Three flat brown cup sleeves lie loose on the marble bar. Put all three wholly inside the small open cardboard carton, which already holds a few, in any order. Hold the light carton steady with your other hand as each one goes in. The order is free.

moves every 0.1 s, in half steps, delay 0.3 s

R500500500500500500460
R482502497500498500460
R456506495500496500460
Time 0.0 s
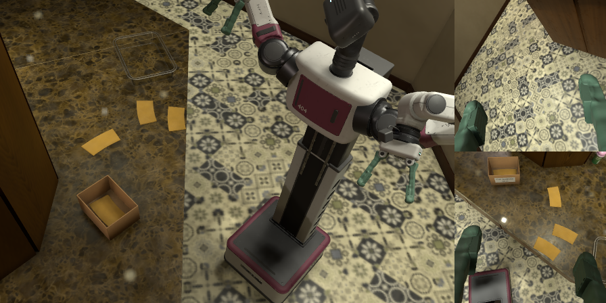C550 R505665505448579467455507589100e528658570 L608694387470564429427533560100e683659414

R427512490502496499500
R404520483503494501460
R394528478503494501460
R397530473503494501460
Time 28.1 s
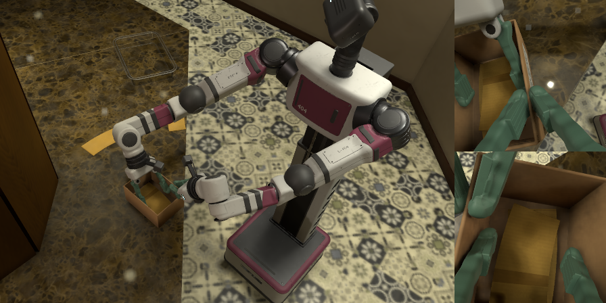C550 R467771426537584460427500432072e491722487 L481762432447571546566500575001e569726418

R500454500
R499432503500502500500
R494424506500506500500
R480442521500516500500
R462468540500528500460
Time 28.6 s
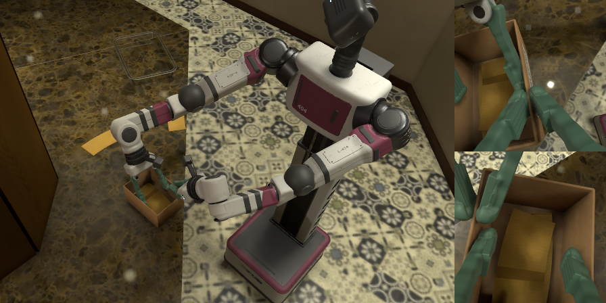C550 R467765426537584460427500432072e491721487 L481762432447571546566500575001e569726418

R453486549499534498460
R449494550499536498460
R449496550500536500500
R451496550500536500500
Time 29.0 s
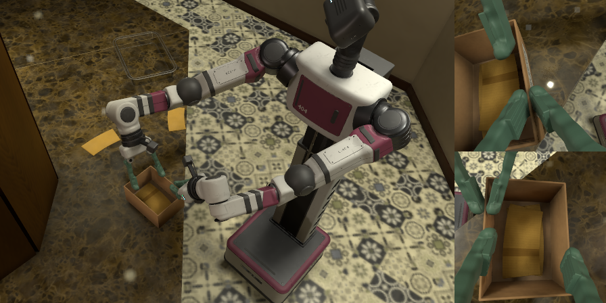C550 R461754432530584455417500444072e488720494 L481762432447571546566500575001e569726418

R452496547500536500460
R452496547501536502460
R451496550501536502464
R451496550500536500500
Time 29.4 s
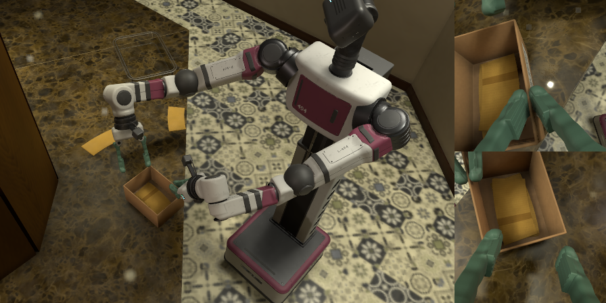C550 R451753442519584449406500466060e486721505 L481762432447571546566500575001e569726418

R451496550500536500500
R451496550502536499500
R451494550502536499500
R451496550501536502500
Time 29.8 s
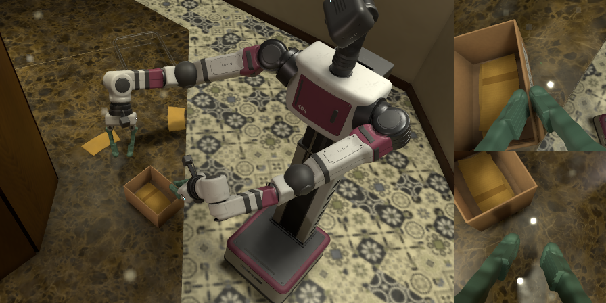C550 R438752454502584446400500496021e485721515 L481762432447571546566500575001e569726418

R451496550501536502500
R451496550500536500500
R454502546500536500500
R457506543503536501500
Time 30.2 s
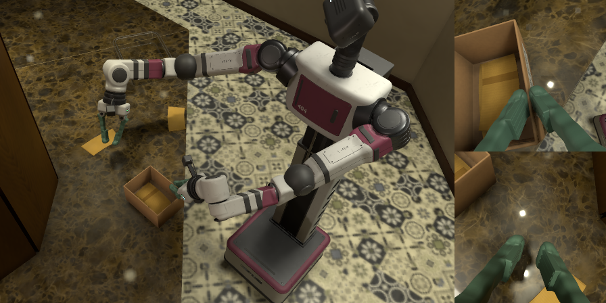C550 R427751465487584448403500524016e484719522 L481762432447571546566500575001e569726418

R462512540502536499500
R466520536500536500500
R470528531501536502500
R475536527501536502500
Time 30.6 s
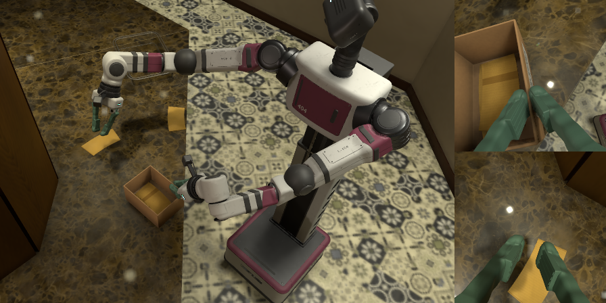C550 R417751475474585453413500549016e484717525 L481762432447571546566500575001e569726418

R481544521500536500500
R484550516500534500500
R489548510500530500500
R494540506502524499500
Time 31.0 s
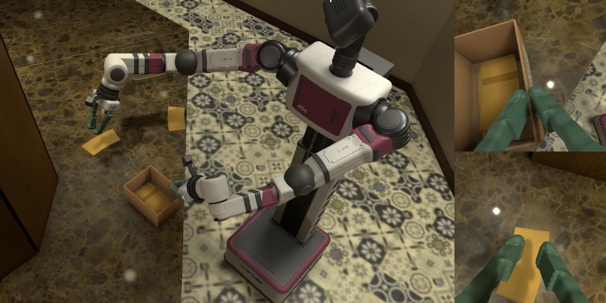C550 R411759481462585462430501571016e485719527 L481762432447571546566500575001e569726418

R499522504
R503506501501504502500
hold
hold
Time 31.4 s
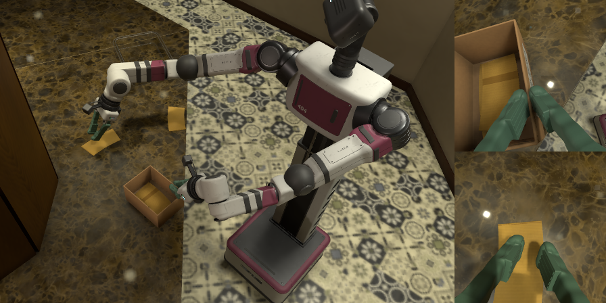C550 R409768483456585471446501584016e486723526 L481762432447571546566500575001e569726418

R500510500500498500500
R499522498
R499528498
R500528500
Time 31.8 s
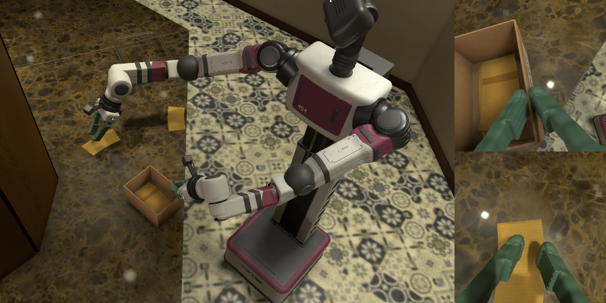C550 R409768484455585472447500585016e487724527 L481762432447571546566500575001e569726418

R502524499
R504516501499498498500
R518508505501494497500
R539508509504488494500
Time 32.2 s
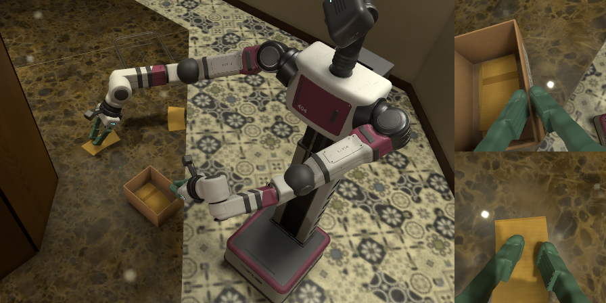C550 R409775483455585471446500584016e487726525 L481762432447571546566500575001e569726418

R559508513507482489500
R572508515509478489500
R576508515509476489500
R572506515508478487500
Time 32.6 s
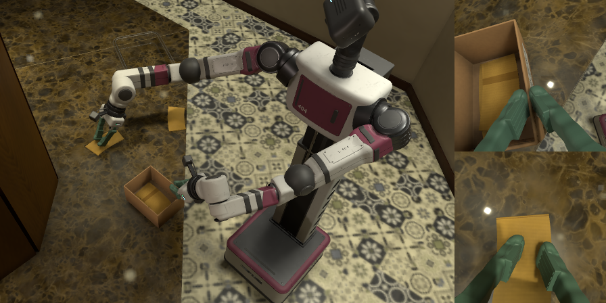C550 R414775484459586470441500580016e488728528 L481762432447571546566500575001e569726418

R548494512507486489500
R518480505508492491540
R503470503511494488540
R504468505516494484540
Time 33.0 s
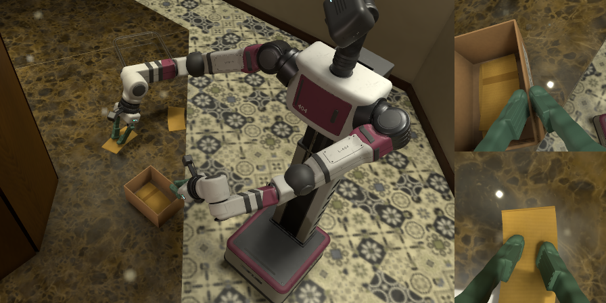C550 R429776487469590469429500570016e492730539 L481762432447571546566500575001e569726418

R506472504519492481540
R506478504520492483540
R506486504518494486540
R504490505513496489540
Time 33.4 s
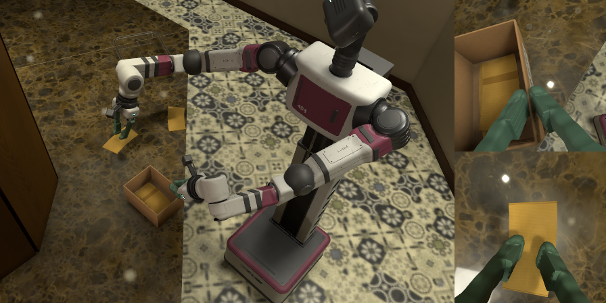C550 R430770488479595477426500567017e490726537 L481762432447571546566500575001e569726418

R501494504508498493540
R501498502503500497535
R502498499500500500500
hold
